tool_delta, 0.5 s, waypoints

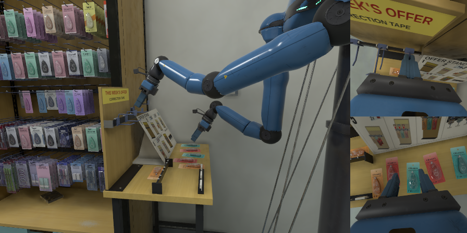R 108 293 1117, -57 82 9, 15 0 99, 52. L -181 73 938, -54 83 8, 15 0 99, 3. Base. Camera 410, 0 14 99, 100 2 0

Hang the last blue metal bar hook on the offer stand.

R500500500 L492500520500501500497 B500500500
